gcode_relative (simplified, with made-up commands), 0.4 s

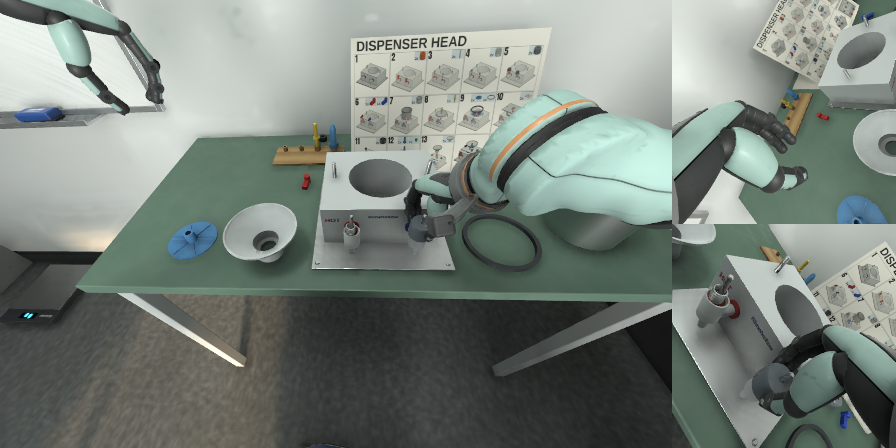R 521 -65 104, -1 0 -100, 91 41 -1, 29, tips 12 18 104, 20 59 105, 5 60 105. L 529 312 286, 0 0 -100, -91 42 0, 26, tips 12 -20 104, 21 -58 106, 5 -59 106. Base. Camera 257 15 392, 65 14 -75, 15 -99 -5

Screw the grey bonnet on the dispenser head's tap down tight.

T1 G91 G1 X0.5 Y0.6 Z-0.2 A0.1 B-0.2 C-46.0 S14.0
T2 G91 G1 X0.3 Y0.1 Z-0.2 A0.0 B0.0 C0.0 S26.2
